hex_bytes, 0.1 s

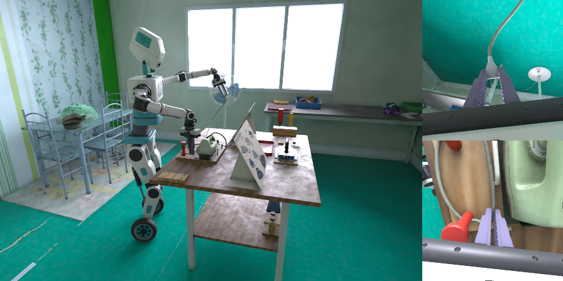R -128 630 1616, 4 100 6, 86 -1 -50, 7. L 137 396 2556, 44 87 23, -88 36 31, 26. Base. Camera 679, 0 32 95, 100 0 0

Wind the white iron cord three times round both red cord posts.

76480A7E77EB83E8CFFFF83F8037F77E781980DDEB800800800
